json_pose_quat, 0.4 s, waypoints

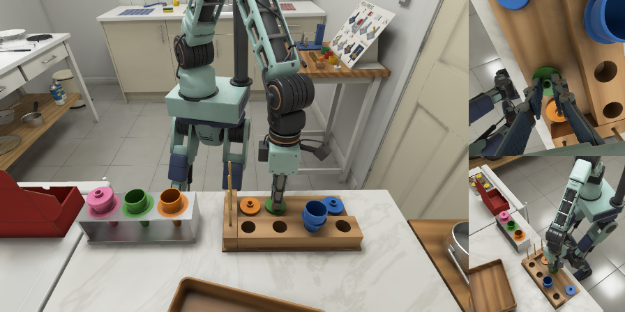R 410 342 42, 1 0 -100, 99 17 1, 17. Camera 853 358 533, -75 -21 -63, -25 97 -2
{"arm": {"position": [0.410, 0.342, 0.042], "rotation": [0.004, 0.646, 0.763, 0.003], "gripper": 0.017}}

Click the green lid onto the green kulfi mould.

{"arm": {"position": [0.421, 0.316, 0.161], "gripper": 0.012}}
